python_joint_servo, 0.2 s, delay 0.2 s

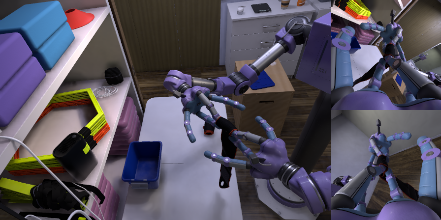R joints 53 10 69 135 -121 163, 704 -92 531, 0 99 -14, 0 -14 -99, 0, tips 0 -11 182, 116 0 177, 2 8 183, -116 0 177. L joints 52 0 72 121 -116 162, 704 -9 532, 0 -99 -14, 0 -14 99, 0, tips 0 9 183, 115 0 177, 3 -10 184, -116 0 177. Camera 1078 303 1140, -30 -66 -69, -83 54 -15
right.servo_j([0.923, 0.182, 1.210, 2.349, -2.113, 2.852])
right.gripper.move(0.000)
right.move_thumb(0.000, -0.011, 0.182)
right.move_index(0.116, 0.000, 0.177)
right.move_middle(0.002, 0.008, 0.183)
right.move_ring(-0.116, 0.000, 0.177)
left.servo_j([0.913, -0.006, 1.251, 2.118, -2.021, 2.830])
left.gripper.move(0.000)
left.move_thumb(0.000, 0.009, 0.183)
left.move_index(0.115, 0.000, 0.177)
left.move_middle(0.003, -0.010, 0.184)
left.move_ring(-0.116, 0.000, 0.177)

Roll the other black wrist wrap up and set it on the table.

right.move_thumb(0.000, 0.003, 0.175)
right.move_index(0.116, 0.000, 0.176)
right.move_middle(0.000, -0.009, 0.174)
left.move_thumb(0.000, -0.005, 0.176)
left.move_middle(0.000, 0.010, 0.174)
